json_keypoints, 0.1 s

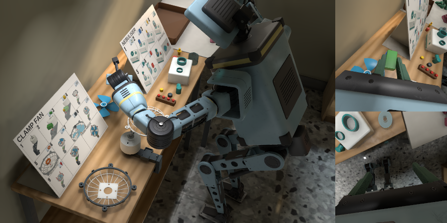R 292 -221 225, 0 0 -100, 0 -100 0, 110. L 567 295 159, 42 -67 -62, -86 -52 -1, 27. Base. Camera -255 1462 1303, 32 -66 -68, -86 -50 8
{"right": {"points": [291.6, -220.8, 345.4, 291.6, -155.7, 225.5, 291.6, -285.7, 225.3]}, "left": {"points": [517.1, 375.2, 233.2, 546.9, 282.6, 159.1, 587.0, 306.9, 159.7]}, "base": [0.0, 0.0, 0.000]}

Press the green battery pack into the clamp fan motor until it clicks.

{"right": {"points": [291.4, -220.6, 345.5, 291.5, -155.6, 225.5, 291.5, -285.6, 225.4]}, "left": {"points": [472.1, 402.9, 238.0, 509.2, 315.4, 163.9, 527.3, 325.4, 164.1]}}
